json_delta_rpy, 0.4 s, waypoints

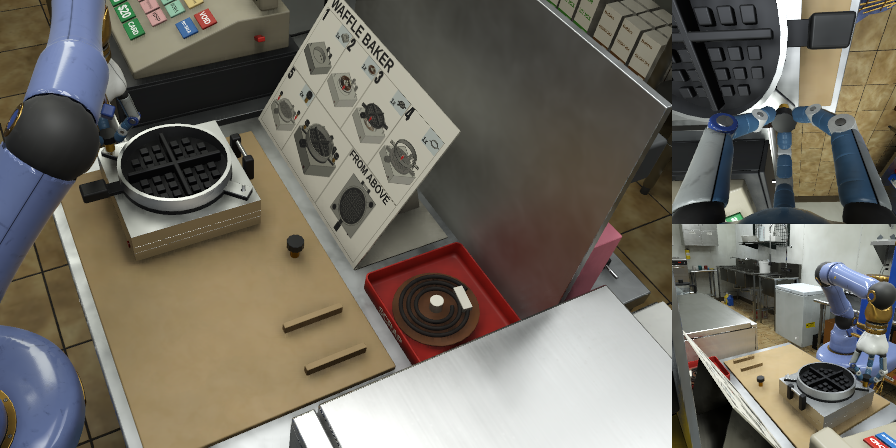R 393 368 126, 0 0 -100, -84 55 0, 22, tips 0 -19 146, 16 10 145, -16 10 145. Base. Camera 256 -578 938, 37 56 -74, 88 -46 8

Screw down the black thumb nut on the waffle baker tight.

{"arm": {"position": {"x": -0.7, "y": -0.3, "z": 1.7}, "rotation": {"roll": 0.0, "pitch": 0.0, "yaw": -53.5}, "thumb": {"thumb_x": 0.0, "thumb_y": 32.1, "thumb_z": -21.0}, "index": {"index_x": -36.0, "index_y": -20.9, "index_z": -31.0}, "middle": {"middle_x": 36.0, "middle_y": -23.0, "middle_z": -31.0}}, "base": {"forward": 0.0, "left": -0.2, "turn_left": 0.0}}
